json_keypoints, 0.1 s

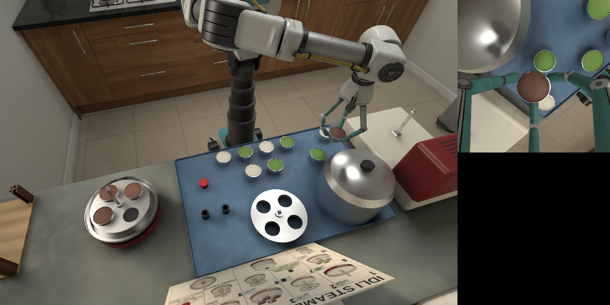R 542 95 140, 1 0 -100, -99 -14 -1, 48, tips 0 -31 199, 26 15 199, -26 16 199. Base. Camera 922 -424 734, -58 21 -79, 36 93 -1
{"arm": {"points": [541.3, 94.3, 260.3, 576.0, 99.7, 140.6, 508.5, 89.9, 140.1], "thumb": [0.0, -31.1, 199.2], "index": [26.0, 15.5, 199.2], "middle": [-25.9, 15.7, 199.1]}, "base": [0.0, 0.0, 0.000]}

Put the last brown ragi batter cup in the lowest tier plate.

{"arm": {"points": [542.9, 26.8, 287.6, 569.1, 32.1, 167.6, 516.6, 21.7, 167.6], "thumb": [0.0, -23.2, 197.5], "index": [16.1, 10.0, 197.0], "middle": [-15.7, 9.5, 196.4]}, "base": [-0.1, 0.1, 0.000]}
